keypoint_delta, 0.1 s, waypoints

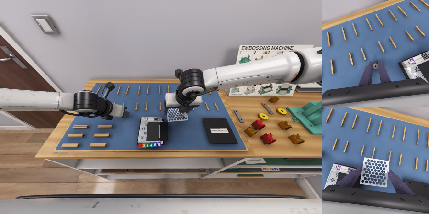R 78 426 329, -3 94 35, 100 0 9, 99. L -197 469 348, 13 87 49, 97 0 -25, 21. Base. Head 0 50. Camera 1355, 0 77 64, 100 0 0

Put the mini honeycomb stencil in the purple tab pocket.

R462500471501499495491501501 L499504501492500501512500495 B500500500 E501500
